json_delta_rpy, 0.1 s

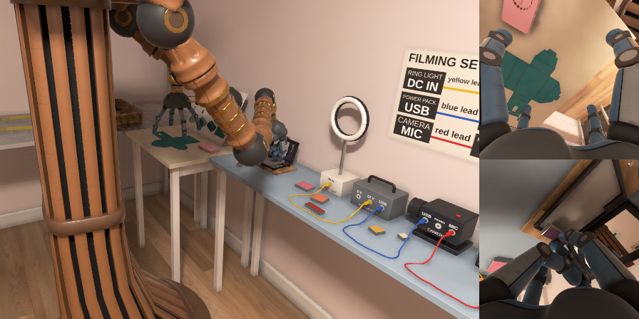R 683 167 61, 34 5 -94, 93 15 34, 0, tips 0 32 116, 13 0 181, 0 -6 152, -13 0 181. L 348 551 108, 0 0 -100, 0 -100 0, 195, tips 0 110 179, 110 0 179, 0 -110 179, -110 0 179. Camera -146 -1084 599, 43 83 -35, 90 -44 5

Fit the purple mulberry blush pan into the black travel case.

{"right": {"position": {"x": -0.6, "y": -0.8, "z": -2.0}, "rotation": {"roll": -0.1, "pitch": -0.2, "yaw": 0.0}}}
